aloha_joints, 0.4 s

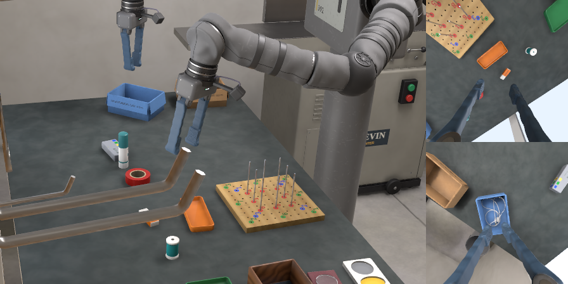R joints 80 25 -73 70 119 -121 127, 644 -165 155, 0 0 -100, 68 74 0, 24. L joints 71 46 -52 70 106 -118 3, 669 419 186, 20 -3 -98, 78 61 14, 62. Camera 1106 1764 899, -32 -84 -45, -94 33 5
[1.232, 0.804, -0.906, 1.222, 1.856, -2.051, 0.052, 0.50, 1.391, 0.434, -1.278, 1.224, 2.072, -2.120, 2.223, 0.19]

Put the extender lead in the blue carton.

[1.232, 0.804, -0.906, 1.222, 1.856, -2.051, 0.052, 0.50, 1.466, 0.452, -1.285, 1.204, 2.162, -2.184, 2.234, 0.73]
